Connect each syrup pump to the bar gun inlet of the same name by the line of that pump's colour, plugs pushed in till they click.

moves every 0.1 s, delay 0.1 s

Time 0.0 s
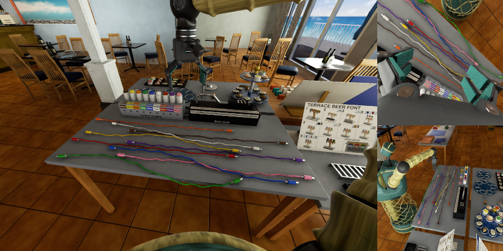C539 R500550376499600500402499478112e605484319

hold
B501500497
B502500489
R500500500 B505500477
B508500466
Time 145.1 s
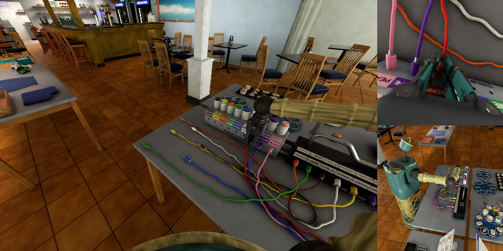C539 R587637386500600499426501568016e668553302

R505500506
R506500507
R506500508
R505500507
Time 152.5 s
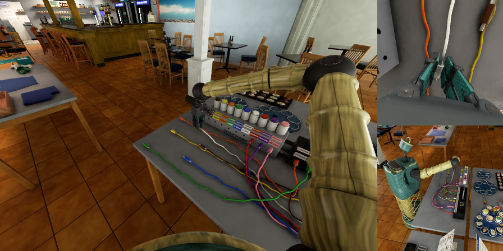C539 R518634423498600501419499441016e609535356

R520480484500518499500
R522484482500518500500
R524489481499518500500e524494482
R524493480499518499500e524497482
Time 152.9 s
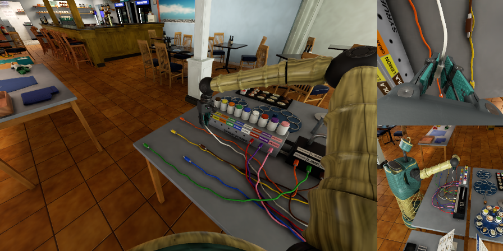C539 R527625416499600501406499466016e618529348

R524496480499518499500e523497482
R524496479499518499500e524497481
R524496479500518499500
R524499479500517500500
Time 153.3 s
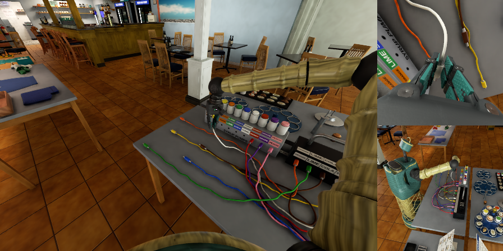C539 R537623407499600500400499493016e629528339

R524500479499517500500
R524500479499518499500e524504479
R525500479499518499500
R526501480500518499500
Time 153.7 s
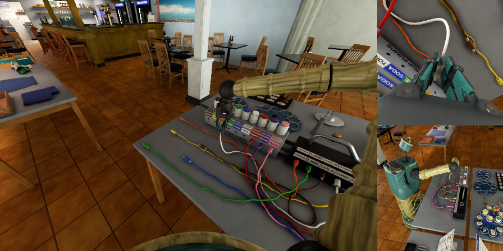C539 R548623398499600500402499520016e639528330

R526503482500518499500
R526505484499518499500
R527507488499517500500e523516480
R528511492500517500500e522519481
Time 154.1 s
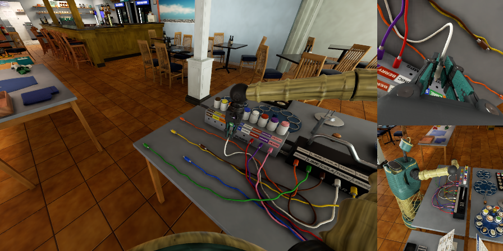C539 R560625390500600500411500546016e650531320

R528516498500516499500e516516487
R525519504500513499500
R518520508500507499500
R513517509
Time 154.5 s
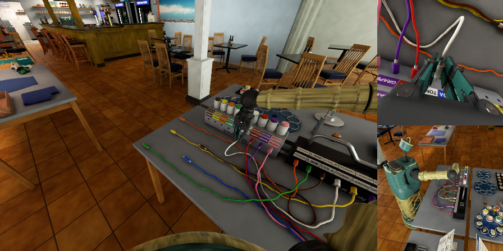C539 R573633389499600500426500567016e658540313

R507510505
R501503501500500500500
R499499500
hold
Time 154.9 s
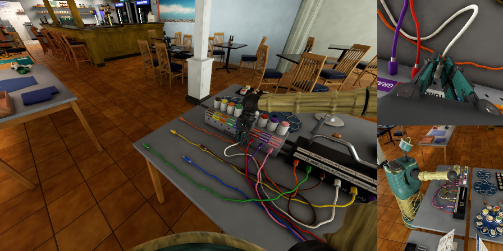C539 R575637391500600500426500567016e658541313

hold
hold
R499499499
hold
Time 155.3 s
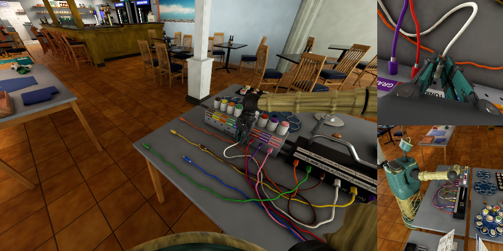C539 R575636391500600500426500567016e658540314

hold
R499499500
hold
hold
R500500500
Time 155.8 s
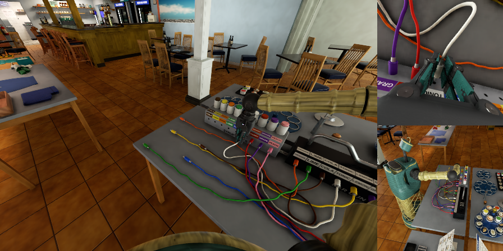C539 R575636391500600500426500567016e658540314

R501500502
R502500504
R502500504
R503500503
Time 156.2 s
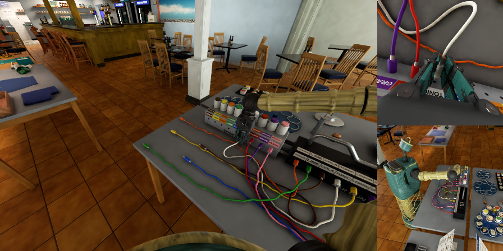C539 R576636393500600500426500567016e658540314

R503500503
R503499503
R503499504
hold
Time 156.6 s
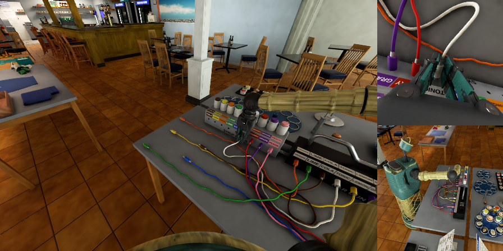C539 R577636394500600499426500567016e658540314

hold
R501500502
hold
hold
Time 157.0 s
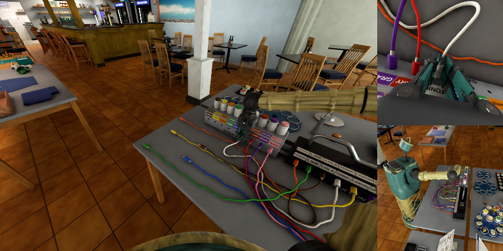C539 R578636394500600499426500567016e658540314

hold
R501499502
R502499503
R503499504
R503500505
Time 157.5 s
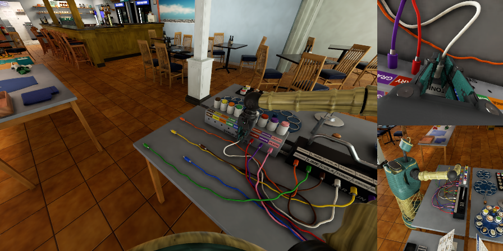C539 R578636395499600499426500567016e658540314

R504500506e501503500
R505500506
R505500507
R505500507
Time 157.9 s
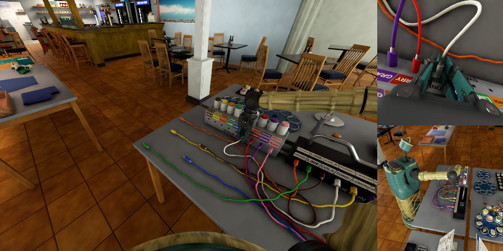C539 R579636396499600499426500567016e658541314

R505500506
hold
hold
R501500503
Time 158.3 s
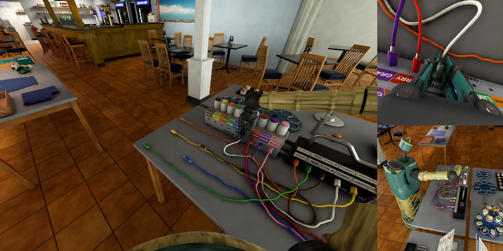C539 R579636396499600498426500567016e658541315

R499500500
R498500499
hold
R499499499
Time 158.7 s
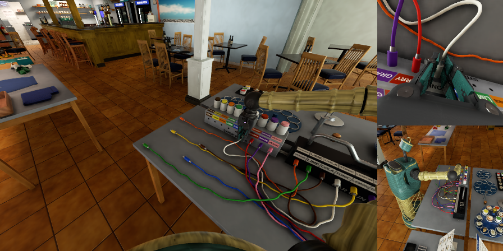C539 R579636396500600500426500567016e658541314

hold
R499499499500500500511
hold
hold
hold
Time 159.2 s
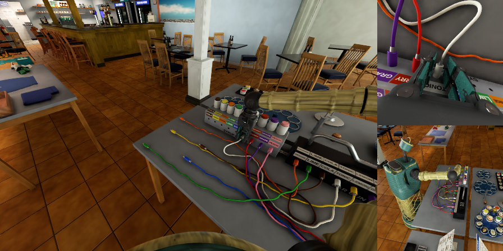C539 R579636396500600500426500568027e658541314

R499498499
R494489494
R487479489500499500500
R480479486500492500500e498493499
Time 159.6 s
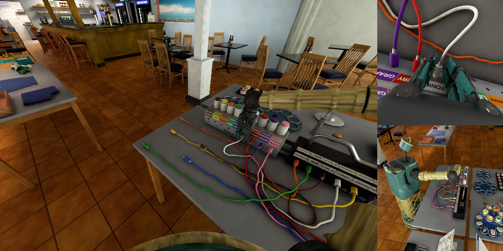C539 R577633394500600500426500567027e658540313

R474486485500485500500e494493505
R470494487500482500500e489490510
R468499487500481500500e485489514
R467500487500480500500e485490515
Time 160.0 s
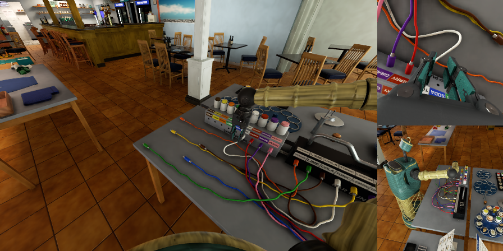C539 R565628388500600500413500549027e655536315

R467500487500480500500e484491516
R468501488499481500500
R468501488499481501500
R468501488500481501500
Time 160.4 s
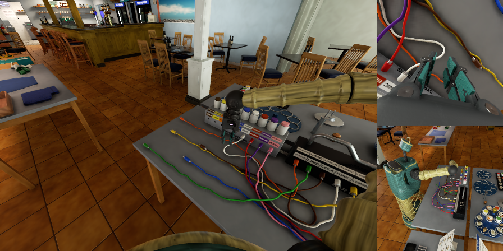C539 R550629382500600500402501517027e646530324

R468501487500481501500e482494516
R468500487500481500500e481495517
R468501488500481500500e479494517
R468501487500481501500e478493516
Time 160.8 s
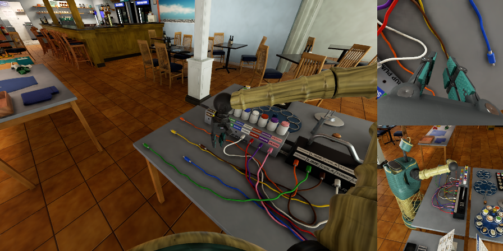C539 R537629377501600500400501492027e639528330

R468501487499481501500e478494516
R467500488499481501500e476494517
R468501488500481500500e476495517
R468501487500481500500e475495517
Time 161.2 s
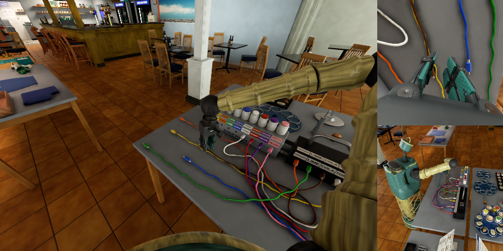C539 R523629372500600500407500463027e629524337

R468501487500481501500e475496516
R468503487500481501500e474498516
R470506488500481500500e474500516
R476512491500482500500
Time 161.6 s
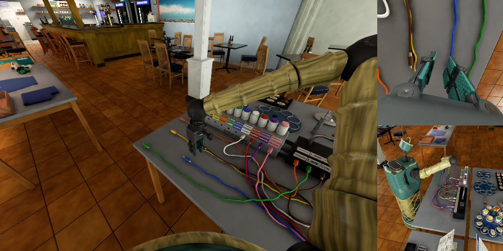C539 R509631366501600500422501438027e617522345

R483516494500485501500
R492511496499492501500
hold
hold
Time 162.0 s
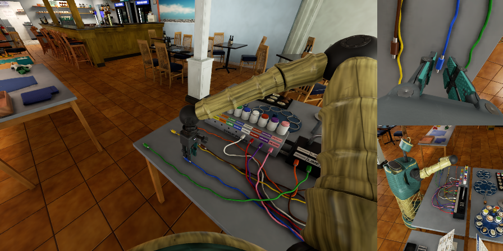C539 R503635364500600500434500425027e609524350

hold
hold
R499507498
R498515497500501501500
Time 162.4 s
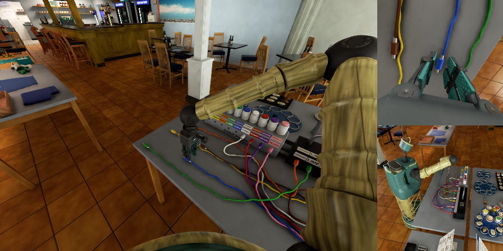C539 R503636364500600500434500425027e609524350

R497518497e498510507
R498517498500501501500
R499515499
R500512499
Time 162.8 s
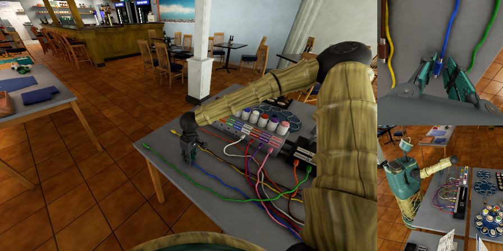C539 R502644363499600499433499426027e607527353

R500508500
R500505500
hold
hold
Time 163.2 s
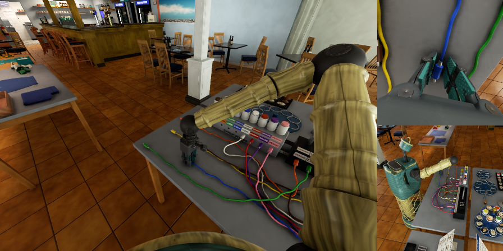C539 R502647363499600499433499426027e606529354

R499501500500500500473
hold
hold
hold
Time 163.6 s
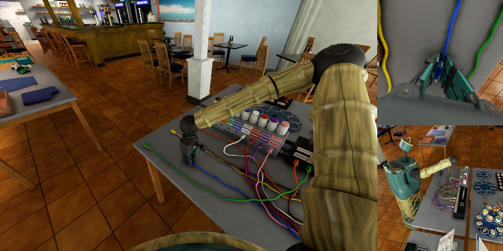C539 R502647363499600500433499426016e606529354

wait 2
R502488501
R505476502500502500500e514493490
R510472505500509500500
R514475508500515500500
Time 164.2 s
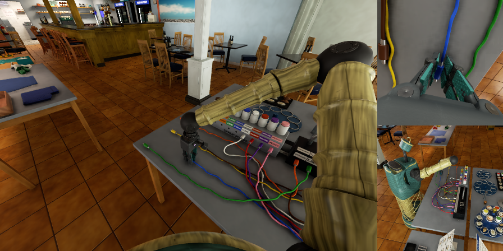C539 R503642363499600500432499427016e609527352

R517478511500518500500
R520482511499519499500
R523487512500519499500e521498485
R525490514500519499500e523500485
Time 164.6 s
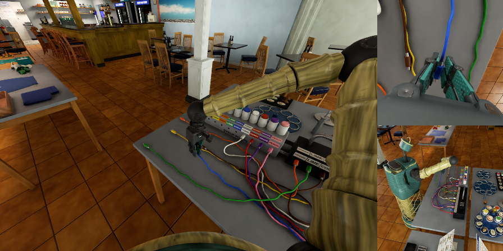C539 R511632368498600499416498447016e617523345

R526493514500519500500e521502486
R525495514500519499500e519502487
R525497514500519499500
R525497515500518499500
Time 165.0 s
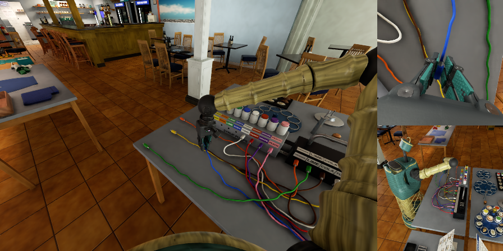C539 R524629375499600500403499477016e629524337

R526497515500518499500
R526499514500519499500e517505489
R526500514500519499500e517507489
R526501514500519499500e515506489
